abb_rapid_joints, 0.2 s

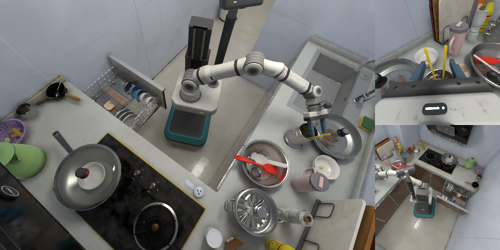R joints -87 47 64 107 -56 100, 280 763 1006, 82 39 -42, 43 -90 0, 61. Torso joints 383. Base. Camera 775 102 1857, -40 -6 -92, -22 98 3
MoveAbsJ [-86.9,47.0,64.0,106.9,-56.3,99.6], vmax, fine, tool0;
g_MoveTo 61.0;
Set_torso [383.1];
Set_base [0.0,0.0,0.0];

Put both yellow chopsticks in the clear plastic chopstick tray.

MoveAbsJ [-85.5,48.7,61.9,106.7,-55.2,98.8], vmax, fine, tool0;
Set_base [-0.1,0.0,0.0];
